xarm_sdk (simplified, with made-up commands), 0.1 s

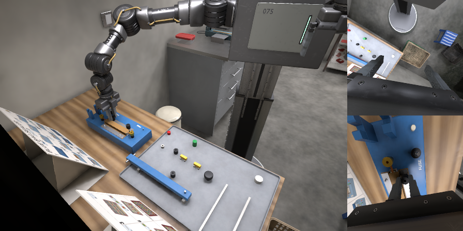R 354 -686 85, 1 0 -100, -96 28 0, 19. L 296 112 466, 0 0 -100, 0 100 0, 110. Camera 991 -151 714, -73 -24 -64, -30 95 -2
right.set_servo_cartesian([354.4, -686.3, 85.1, -179.8, 0.3, -106.3])
right.set_gripper_position(145)
left.set_servo_cartesian([295.7, 112.1, 466.0, -179.9, 0.0, -180.0])
left.set_gripper_position(850)

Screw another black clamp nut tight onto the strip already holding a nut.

right.set_servo_cartesian([353.9, -687.6, 86.0, -180.0, 0.2, -139.4])
right.set_gripper_position(101)
left.set_servo_cartesian([295.9, 112.0, 465.7, -180.0, 0.0, -180.0])
